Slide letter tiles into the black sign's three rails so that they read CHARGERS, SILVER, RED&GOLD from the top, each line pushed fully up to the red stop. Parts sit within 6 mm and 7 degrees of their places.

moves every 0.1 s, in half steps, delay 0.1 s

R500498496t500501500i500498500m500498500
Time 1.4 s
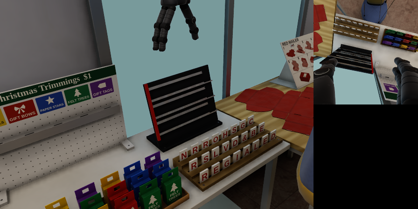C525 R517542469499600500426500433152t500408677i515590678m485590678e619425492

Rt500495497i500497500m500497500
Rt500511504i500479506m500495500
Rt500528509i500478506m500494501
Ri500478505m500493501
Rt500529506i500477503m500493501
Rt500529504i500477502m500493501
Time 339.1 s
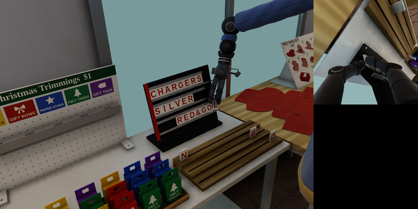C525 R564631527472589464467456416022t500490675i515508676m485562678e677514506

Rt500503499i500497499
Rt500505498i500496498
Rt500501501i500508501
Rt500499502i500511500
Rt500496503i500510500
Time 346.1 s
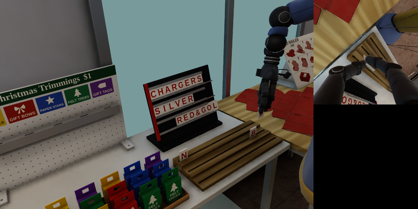C525 R602624491479595477484473405022t500491676i515508677m485562678e719505486

R447500588488504500500
R447500588488502500500
R444506587488502500500
R441512587490504499500
R444516576490502499500
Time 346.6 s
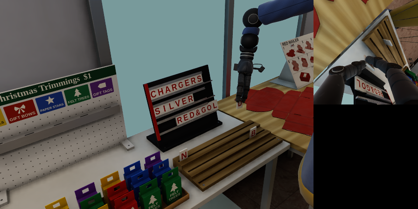C525 R587625517478591464482460410022t500491676i515508677m485562678e697509499

R451520563491502501500e404516534
R464518546496502500500
R476512530
R488506511
hold
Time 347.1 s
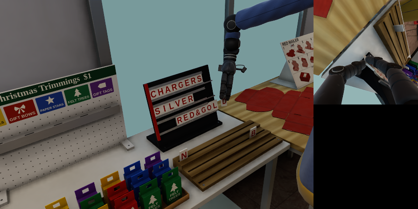C525 R575630533478588457480453414022t500491676i515508677m485562678e675512506

hold
R501498497
hold
hold
R489498493498502501500
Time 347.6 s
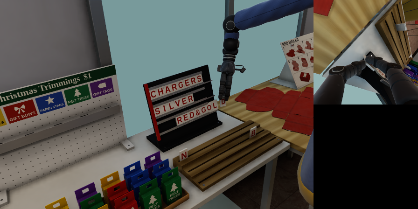C525 R575630534478588458480454414022t500491676i515508677m485562678e675512506

R479498487498504504500
R473498481499504503500
R468496477
R468494477503506501500
R475494480504512500500
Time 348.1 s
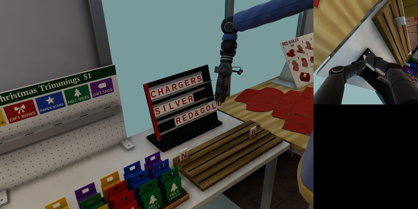C525 R569630530475587458479452415022t500491676i515508677m485562678e673514507

R482496480505516501500
R484496484505516501500
R490498490504510500500
R495500496502506499500t500502498i500497498
R498500497t500503497i500496497
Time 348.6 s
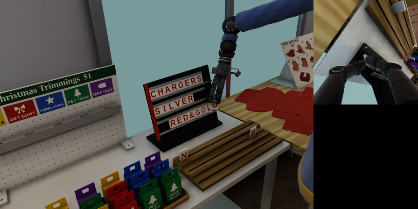C525 R564630527471589465469456416022t500491676i515508677m485562678e678515505

Rt500505496i500494496
Rt500507496i500491495
Rt500508497i500489495
Rt500503501i500504499
Rt500500503i500510500
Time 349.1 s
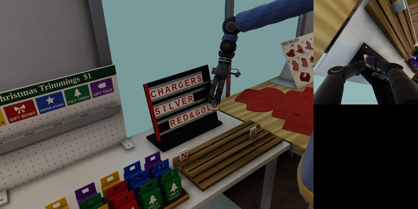C525 R564631527471589465468456416022t500491674i515509675m485562678e678515505

Rt500497504i500509499
Rt500492505i500511500
Rt500494502i500508502
Rt500499499i500502503
Ri500497503
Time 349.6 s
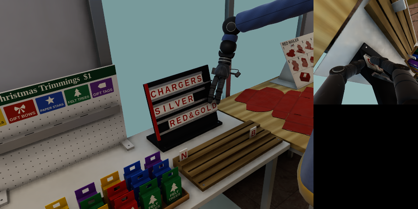C525 R563631527471589465468456416034t500486679i515522675m485562678e678516505

Rt500502498
hold
Ri500498500
hold
hold
R503498501505498501500
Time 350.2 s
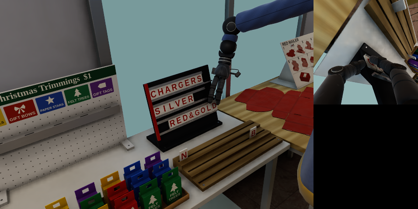C525 R564631527471589465468456416030t500488677i515519678m485562678e678516505

R507500505514496504500
R510502501522492506500
R510502497528490509500
R511500491533490509500
R510500490533490509500
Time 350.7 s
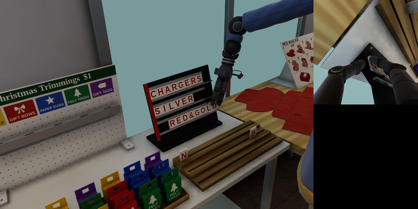C525 R566632528468593479475471408030t500488677i515519678m485562678e685515503

R510500490531490510500e549492481
R509500488532490512500e546494480
R508500486534490511500
R508500486532490512500
R507502484531490510500
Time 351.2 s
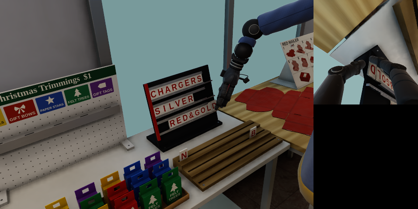C525 R568633526461592505486499401030t500488677i515519678m485562678e698513497

R508502486531490510500
R507502484532490512500
R508502486534490511500
R506502487533490509500
R506502487531490510500
